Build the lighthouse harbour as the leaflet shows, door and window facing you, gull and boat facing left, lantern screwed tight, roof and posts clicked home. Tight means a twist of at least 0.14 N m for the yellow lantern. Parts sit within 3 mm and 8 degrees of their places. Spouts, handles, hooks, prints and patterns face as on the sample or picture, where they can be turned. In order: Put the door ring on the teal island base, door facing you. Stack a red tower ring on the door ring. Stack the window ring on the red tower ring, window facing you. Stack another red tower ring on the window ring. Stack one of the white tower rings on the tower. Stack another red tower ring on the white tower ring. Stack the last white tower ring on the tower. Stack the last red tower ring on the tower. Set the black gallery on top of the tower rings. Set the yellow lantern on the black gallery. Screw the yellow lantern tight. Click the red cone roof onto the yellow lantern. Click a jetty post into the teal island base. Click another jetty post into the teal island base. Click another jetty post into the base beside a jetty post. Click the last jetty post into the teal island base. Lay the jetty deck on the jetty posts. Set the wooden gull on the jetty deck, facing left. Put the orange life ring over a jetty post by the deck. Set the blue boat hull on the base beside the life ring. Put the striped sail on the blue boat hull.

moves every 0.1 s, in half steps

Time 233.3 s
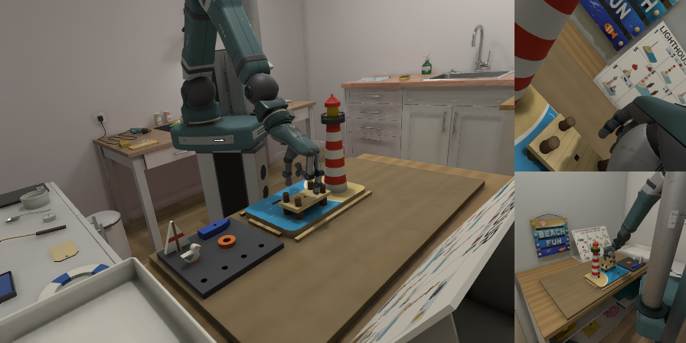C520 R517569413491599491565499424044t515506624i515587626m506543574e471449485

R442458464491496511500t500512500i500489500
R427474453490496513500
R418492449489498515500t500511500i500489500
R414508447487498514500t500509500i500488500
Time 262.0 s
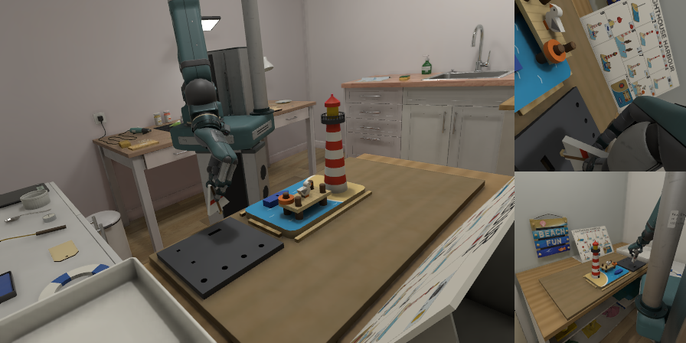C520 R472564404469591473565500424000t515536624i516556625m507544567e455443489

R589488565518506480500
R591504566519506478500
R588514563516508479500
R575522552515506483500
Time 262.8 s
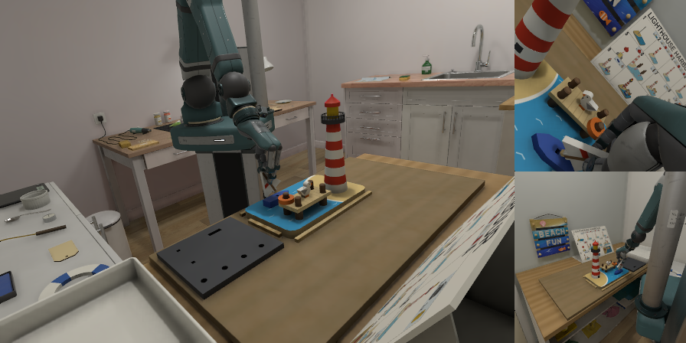C520 R498567424489599492559500419000t515536624i516556625m507544567e462442494

hold
hold
R502500501
R502500501
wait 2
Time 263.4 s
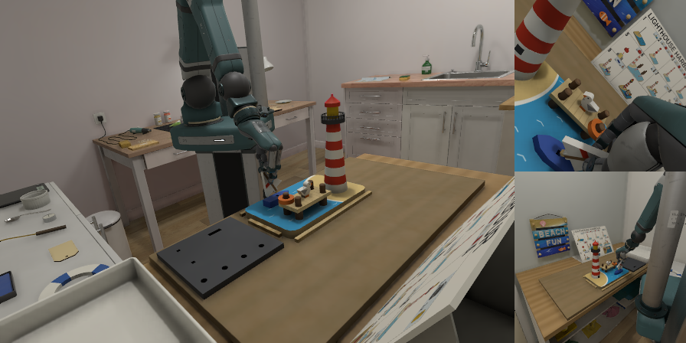C520 R499567424489599492559500419000t515536624i516556625m507544567e462442494

R501504498496498498500
R502508496494498499500
R501510498
R500510500
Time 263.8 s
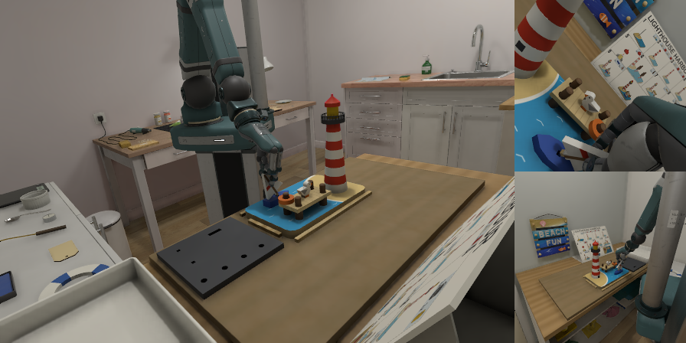C520 R499569424490599489560498420000t515536624i516556625m507544567e463443493

R500508500
R502506501
R505506504500498500500
R508504506
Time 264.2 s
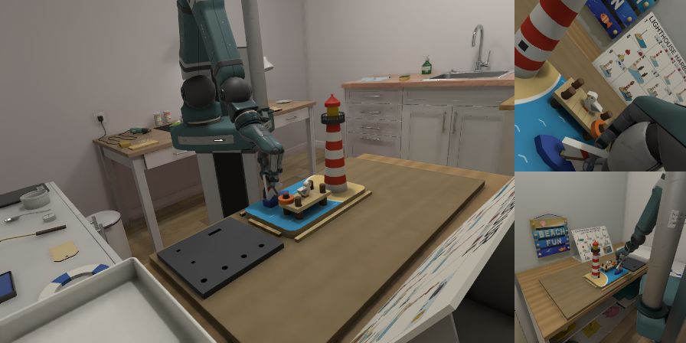C520 R499570424490599489561497421000t515536624i516556625m507544567e463443492

R510500507500496500500
R511498509
R511498509500496500500
R511498509
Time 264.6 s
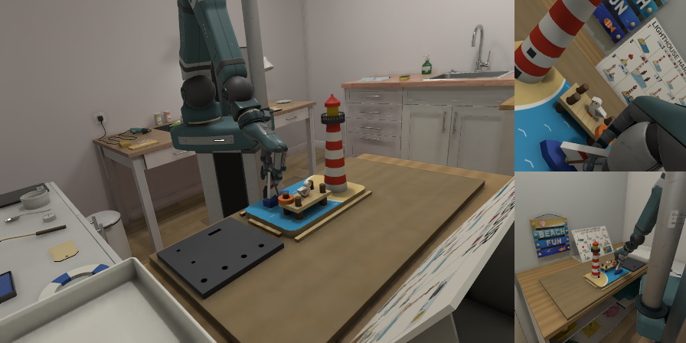C520 R501569425490599489563497422000t515536624i516556625m507544567e464443493

R512498508500498500500
R510498507500496500500
R506500505
R503500503
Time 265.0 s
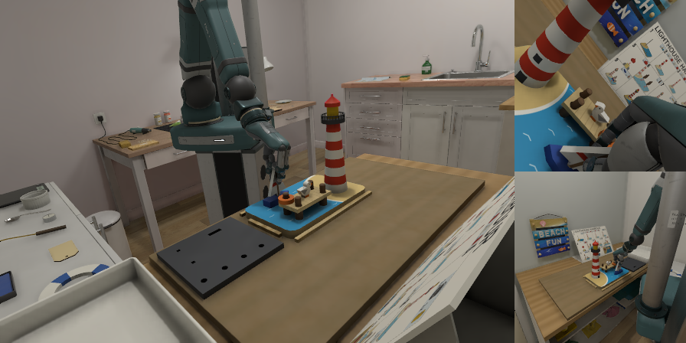C520 R503569427490599488564497423000t515536624i516556625m507544567e464443494

hold
hold
R501500503t502508498i501492497m500501498
R500502504t502509498i501491497
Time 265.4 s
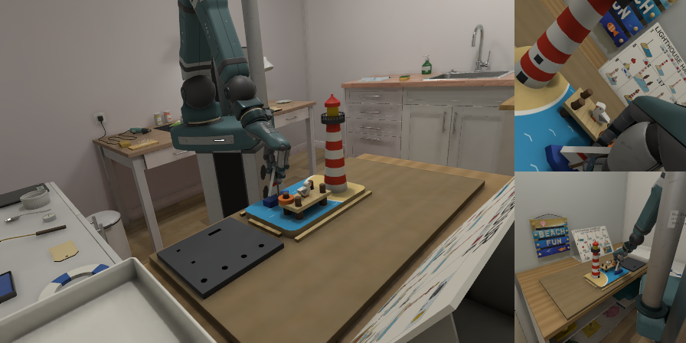C520 R503569427490599488564497423000t515537624i516556625m507544566e464443494

R501504503m500500497
R500508500m500500497
R500510500
R500508500m500501499
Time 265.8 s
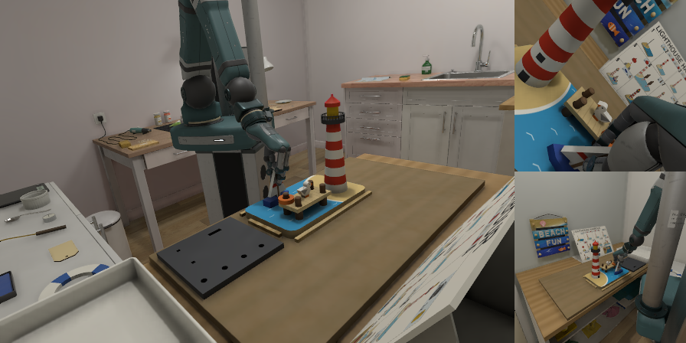C520 R503570427490599488564497423000t515537624i516556625m507545563e465443493

R500504500
R500502500t502506498i501493498
R500502500t500502499i500498499
Rt500499500i500501500m500499500
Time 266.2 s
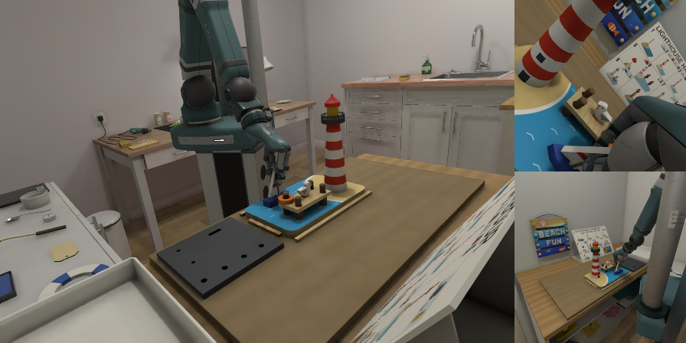C520 R503570427490599488564497423000t515536624i516556625m507545563e465443493

Rt500497500i500503500
Rt500495500i499505500
Rt500494500i499506500m500498503
Rt500496500m500499507
